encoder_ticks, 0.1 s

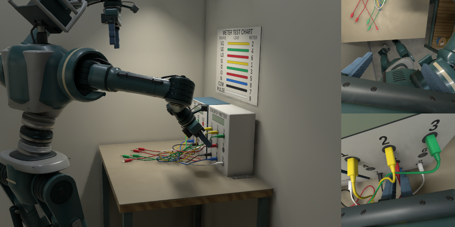R joints 73 67 -95 109 33 -71 96, 504 -400 110, 52 -39 -76, -60 -80 -1, 11. L joints 143 -4 -88 76 -33 92 -144, 254 -130 508, -7 -12 -99, -76 -63 14, 110. Torso joints 480. Base. Camera -770 -1243 520, 76 62 -19, 63 -77 1
2873,2813,965,3293,2427,1240,3140,11,3671,1999,1045,2908,1672,3099,407,110,480,0,0,2048

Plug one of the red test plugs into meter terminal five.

2872,2805,968,3257,2418,1260,3132,0,3668,1994,1043,2900,1670,3102,403,110,479,0,0,2048
